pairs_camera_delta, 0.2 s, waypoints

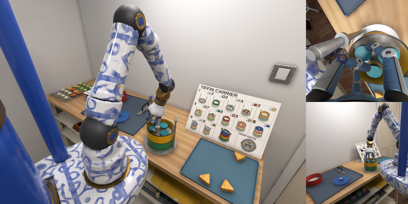R -11 126 836, -30 82 49, 95 29 9, 40, tips 0 23 110, 26 16 148, -27 14 148. Base. Camera 648, 0 -87 -50

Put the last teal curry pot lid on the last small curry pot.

position x=+0 y=+0 z=+0 grip=+1 thumb thumb_x=+0 thumb_y=+0 thumb_z=+5 index index_x=+7 index_y=+4 index_z=+0 middle middle_x=-7 middle_y=+4 middle_z=+0 | base forward=+0 left=+0 turn_left=+0.0
